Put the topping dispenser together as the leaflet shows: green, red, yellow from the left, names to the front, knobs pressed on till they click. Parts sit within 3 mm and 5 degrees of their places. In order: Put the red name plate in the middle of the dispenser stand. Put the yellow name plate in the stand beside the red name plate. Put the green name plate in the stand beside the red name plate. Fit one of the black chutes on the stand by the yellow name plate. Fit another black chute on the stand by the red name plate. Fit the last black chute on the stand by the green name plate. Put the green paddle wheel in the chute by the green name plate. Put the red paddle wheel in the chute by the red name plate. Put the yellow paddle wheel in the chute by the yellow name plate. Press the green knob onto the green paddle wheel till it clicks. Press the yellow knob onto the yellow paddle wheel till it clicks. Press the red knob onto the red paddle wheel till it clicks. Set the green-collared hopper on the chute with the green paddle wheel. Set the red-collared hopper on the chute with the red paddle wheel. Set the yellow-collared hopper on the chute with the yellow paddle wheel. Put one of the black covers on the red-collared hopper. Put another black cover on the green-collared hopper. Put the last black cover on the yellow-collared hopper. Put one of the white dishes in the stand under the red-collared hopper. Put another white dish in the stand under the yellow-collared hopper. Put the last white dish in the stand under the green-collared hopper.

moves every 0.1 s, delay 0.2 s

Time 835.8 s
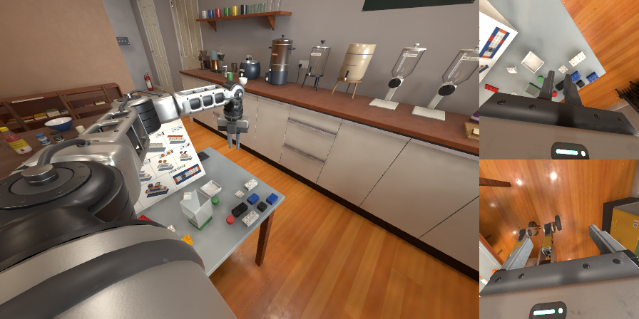C538 R586583224500600500570500429110e605530154 L494592389500600501598501483019e439538341 E545538

hold
hold
hold
hold
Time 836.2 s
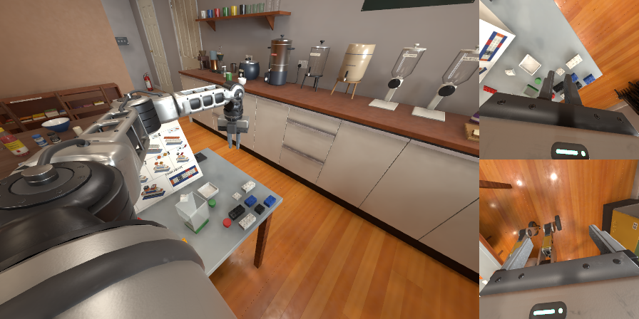C538 R586583224500600500570500429110e605530154 L495592389500600501598501483019e440538342 E545538

hold
hold
L498503497498500500500
L495507494496499500500
L490514489493498501500
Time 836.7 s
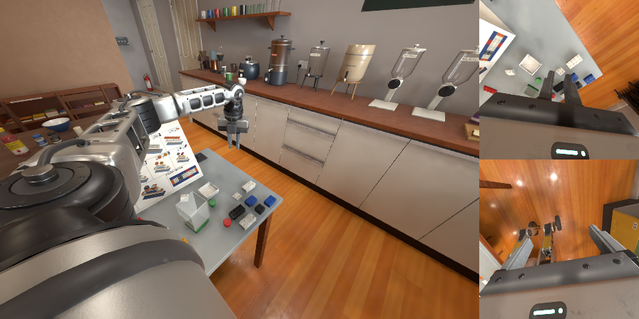C538 R586583224500600500570500429110e605530154 L495592389500600501598500483019e440538342 E545538

L486520484489497501536
L482524479486497501500
L479527476484496501500
L479528475483496501500
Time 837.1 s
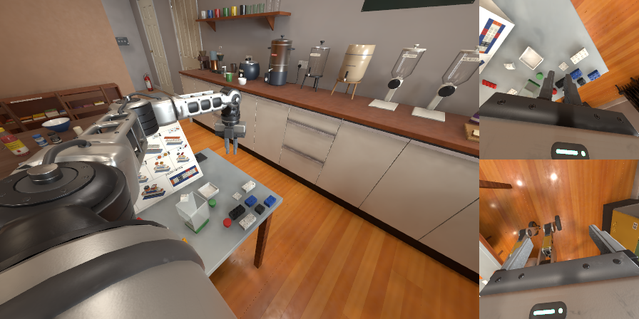C538 R586583224500600500570500429110e605530154 L491598384499600490599500485024e438540341 E545538

L480527476483496502500
L481526477483496502500
L482526477483497501500
L482525478483496501500
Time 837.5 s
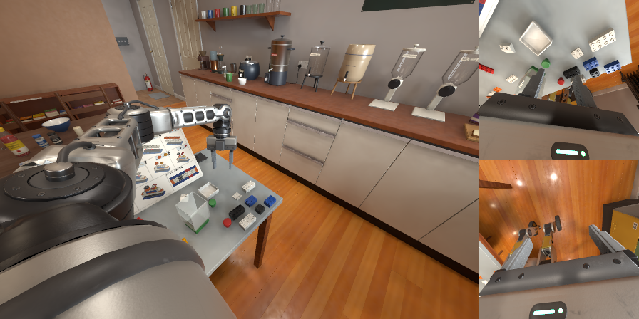C538 R586583224500600500570500429110e605530154 L482610374498594466600499491055e436543340 E545538

L483524479483496501500
L486525482486497501500
L490525485491498501500
L495520489495499501500
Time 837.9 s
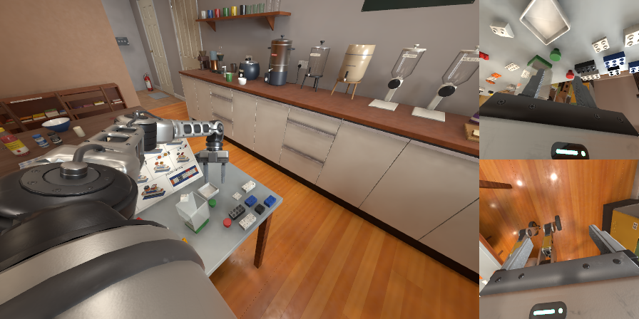C538 R586583224500600500570500429110e605530154 L474620364499582443600499498055e437549339 E545538

L498513494
L500507498
hold
L500500500
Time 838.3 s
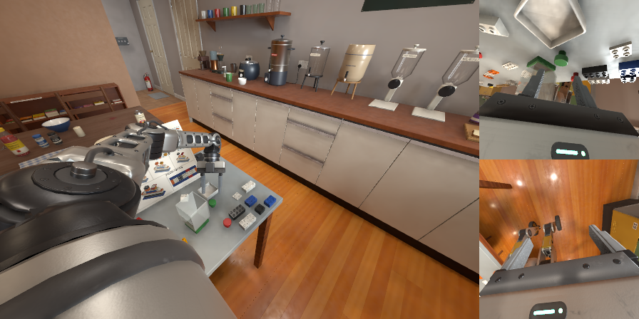C538 R586583224500600500570500429110e605530154 L471629359500576435600500499055e440554339 E545538

hold
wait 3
L500503498
L501507496
L501514494
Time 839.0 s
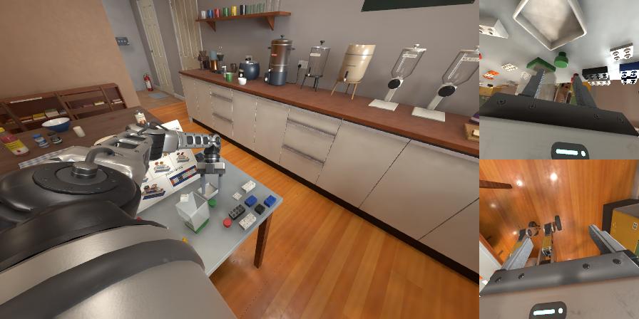C538 R586583224500600500570500429110e605530154 L471630359500577436600500499055e440554339 E545538

L501519492
L500520492
L500517493
L500513495
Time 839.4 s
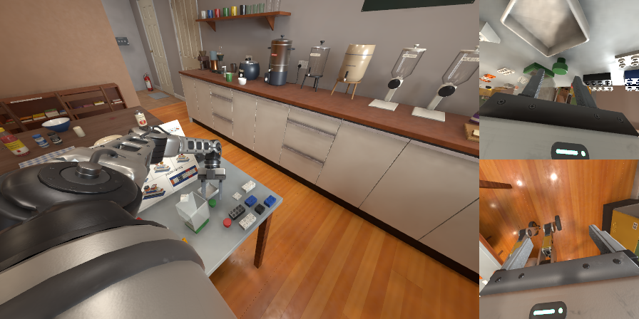C538 R586583224500600500570500429110e605530154 L471635356499576435600500499055e440557338 E545538

L500509497
hold
hold
L500500500501500500460
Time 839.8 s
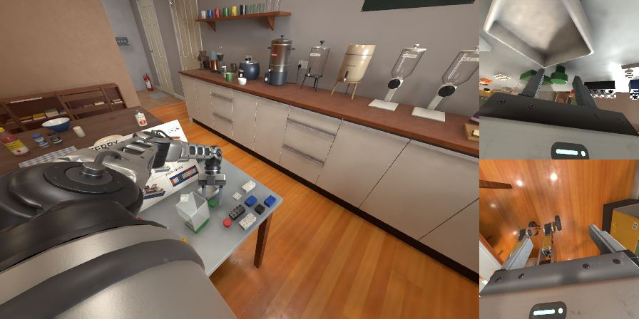C538 R586583224500600500570500429110e605530154 L471641354500576435600500499055e441559338 E545538

L500500500500500500460
L500500500500500500462
hold
hold
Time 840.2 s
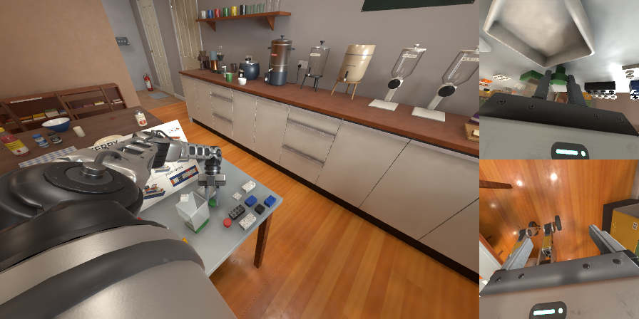C538 R586583224500600500570500429110e605530154 L471641354500577436600500499030e441559338 E545538

hold
L500494500
L500486500
L500473500
L500462500
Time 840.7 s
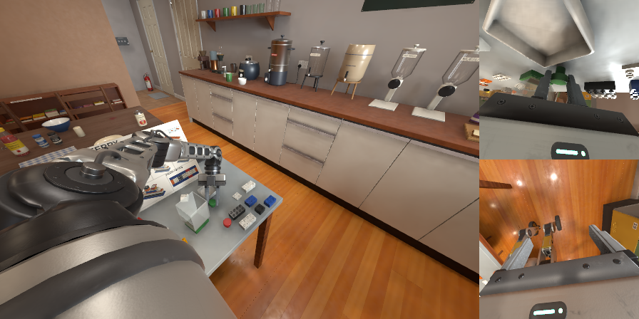C538 R586583224500600500570500429110e605530154 L471641354499577436600500499030e441559337 E545538

L499453502501500500500
L497450504502501499500
L494455508505502498500
L492464513508502498500
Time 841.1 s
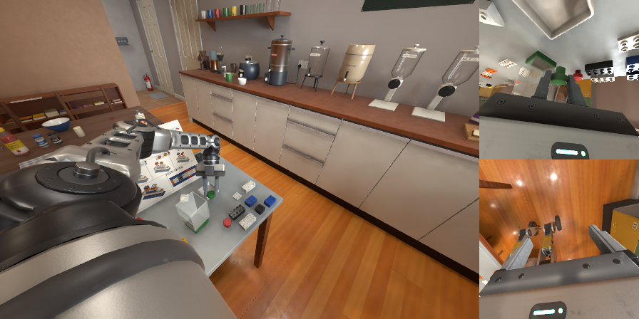C538 R586583224500600500570500429110e605530154 L471625354500578437600500499030e433550337 E545538

L489474519512503497500
L487480524515504496500
L487482526517505495500
L487482528517505495500
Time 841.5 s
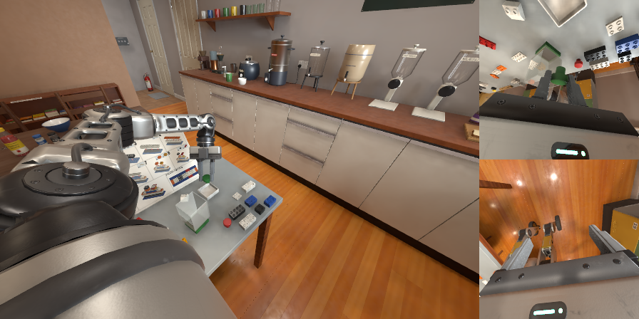C538 R586583224500600500570500429110e605530154 L468609360500585447600497496030e425542335 E545538

L488480529517505495500
L488479530518504495500
L489478530518504495500
L490477530517505496500
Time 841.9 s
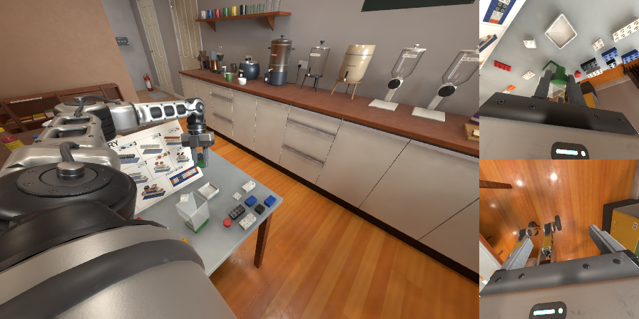C538 R586583224500600500570500429110e605530154 L462601372504595470599492487030e418537331 E545538

L491478528516505496500
L492481524514503496500
L494486517510502497500
L497491510507502499500
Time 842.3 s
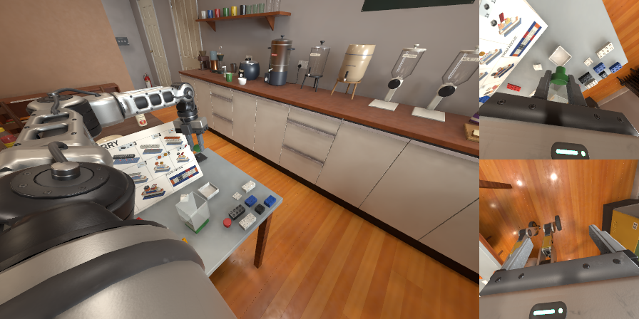C538 R586583224500600500570500429110e605530154 L458591385510599495597489477030e413534327 E545538

L499496505
hold
hold
hold
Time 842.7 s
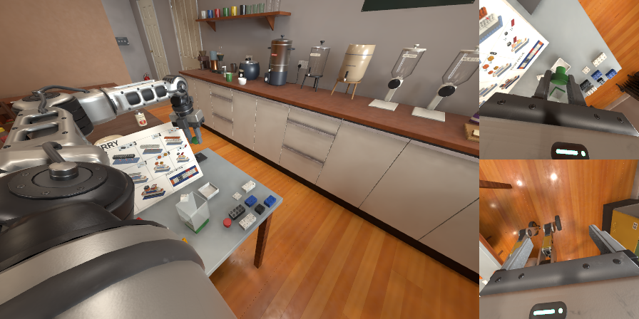C538 R586583224500600500570500429110e605530154 L456586390512599506596490474030e412532325 E545538

B497500500
B491500500
B482500500
B472500500
B462500500
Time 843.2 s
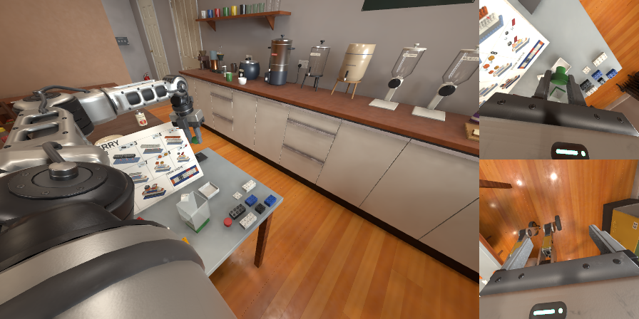C538 R586583224500600500570500429110e604530154 L456587390512599505596490474030e411532325 E545538

B454500500
B447500500
B442500500
B437500500
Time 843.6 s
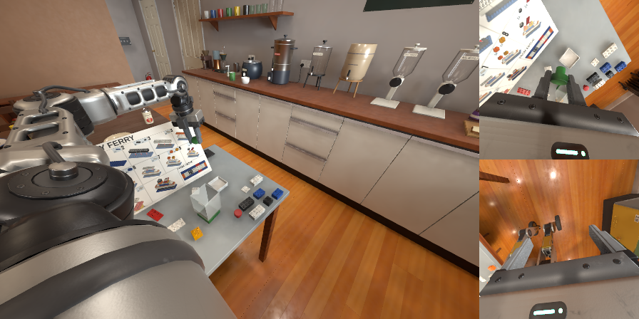C538 R586583224500600500570500429110e605530154 L456587390512599506596490474030e411532325 E545538

B434500499
B432500499
B432500500
B433500500
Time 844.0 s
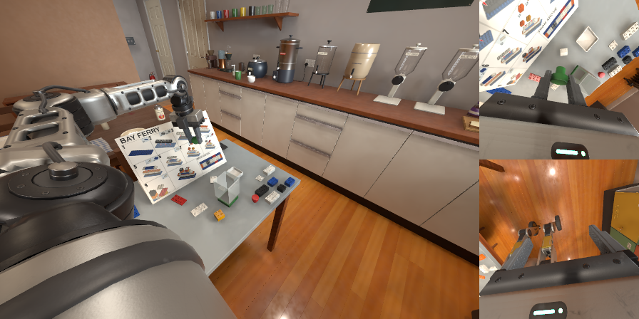C538 R586583224500600500570500429110e605530154 L456587390512599506596490474030e412532325 E545538

B435500500
B439500500
B444500500
B451500500
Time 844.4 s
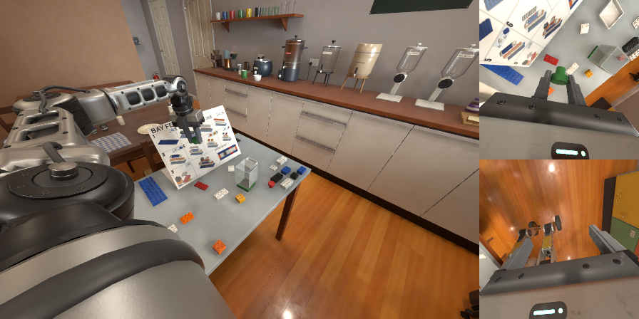C538 R586583224500600500570500429110e605530154 L456587390512599506596490474030e412532326 E545538

B459500500
B467500500
B476500500
B485500500
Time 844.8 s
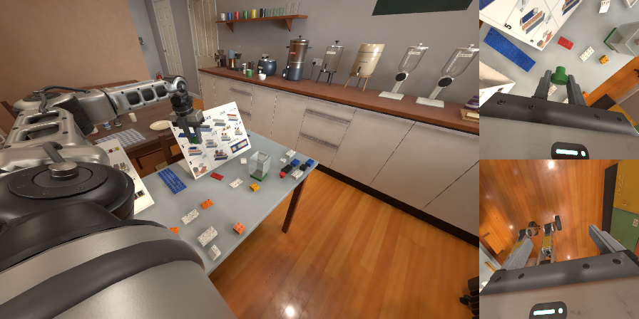C538 R587583224500600500570500429110e605530155 L456586390512599506596489474030e412532326 E545538

hold
B499500504
B501500512
B500500520
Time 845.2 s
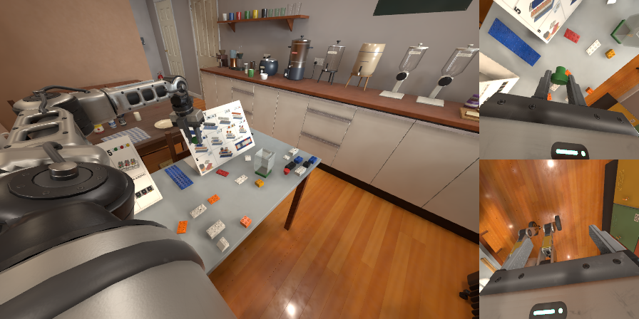C538 R586583224500600500570500429110e605530155 L456586390512599506596489474030e412532326 E545538

B500500528
L499500500 B499500535
R500500501 B499500542
B500500549
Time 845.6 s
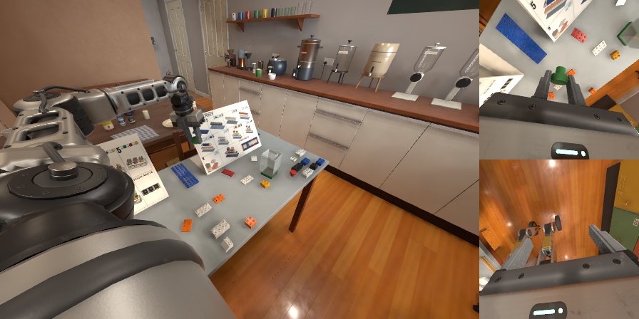C538 R586583224500600500570500429110e605530154 L456587390512599506596490474030e412532326 E545538

L499500500 B500500555
L499500500 B500500561
B500500566
B500500571
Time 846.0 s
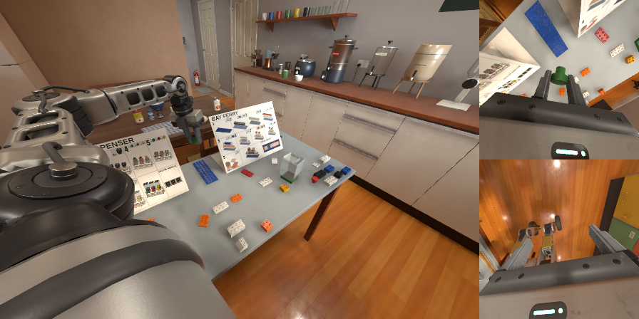C538 R586583224500600500570500429110e605530155 L456587390512599506596490474030e411532325 E545538

B500500574
B500500577
B500500580
R500500501 L499500500500499500500 B500500582
